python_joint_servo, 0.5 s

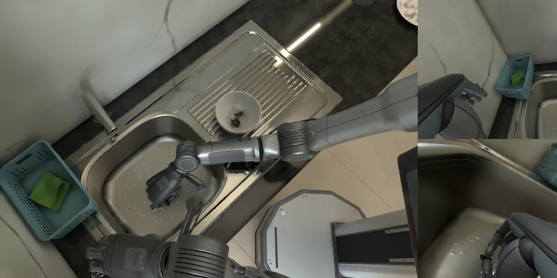R joints 31 2 53 34 -53 -38, 714 -115 48, -4 14 -99, 81 58 4, 0, tips 21 41 128, 22 64 130, 8 53 77, -12 51 68, -26 49 62. L joints 52 -9 102 -12 -110 12, 723 54 500, 9 -3 -100, -100 1 -9, 114, tips 18 13 147, 25 -124 148, 5 -124 149, -15 -125 145, -33 -123 122. Torso joints 829. Camera 599 69 1201, -2 -35 -94, -100 -4 4
right.servo_j([0.536, 0.039, 0.928, 0.598, -0.918, -0.666])
right.gripper.move(0.000)
right.move_thumb(0.021, 0.041, 0.128)
right.move_index(0.022, 0.064, 0.130)
right.move_middle(0.008, 0.053, 0.077)
right.move_ring(-0.012, 0.051, 0.068)
right.move_little(-0.026, 0.049, 0.062)
left.servo_j([0.912, -0.156, 1.776, -0.214, -1.912, 0.204])
left.gripper.move(0.114)
left.move_thumb(0.018, 0.013, 0.147)
left.move_index(0.025, -0.124, 0.148)
left.move_middle(0.005, -0.124, 0.149)
left.move_ring(-0.015, -0.125, 0.145)
left.move_little(-0.033, -0.123, 0.122)
torso.move(0.829)

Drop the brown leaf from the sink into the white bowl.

right.servo_j([0.542, 0.040, 0.915, 0.604, -0.914, -0.669])
right.move_thumb(0.021, 0.045, 0.126)
right.move_index(0.023, 0.060, 0.128)
right.move_ring(-0.012, 0.050, 0.068)
right.move_little(-0.025, 0.049, 0.062)
